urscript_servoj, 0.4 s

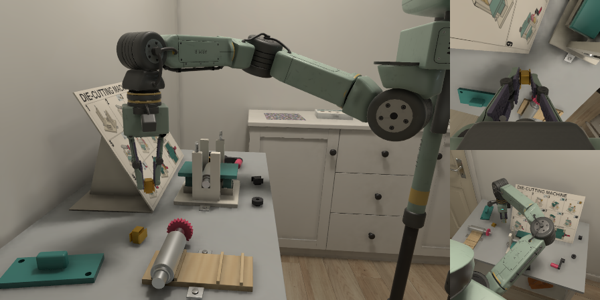R joints 27 108 -90 92 -72 89 -56, 730 192 881, 0 1 -100, -86 -51 -1, 20. Torso joints 590. Base. Camera 444 753 1118, 21 -94 -28, -97 -22 2
servoj([0.4664, 1.8916, -1.5792, 1.6067, -1.2511, 1.5452, -0.9747])
rq_move(212)
set_torso([0.590])
set_base([0.000, 0.000, 0.0000])

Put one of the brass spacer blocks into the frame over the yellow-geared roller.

servoj([0.6656, 1.8869, -1.4556, 1.6591, -1.2441, 1.6504, -1.5789])
rq_move(231)
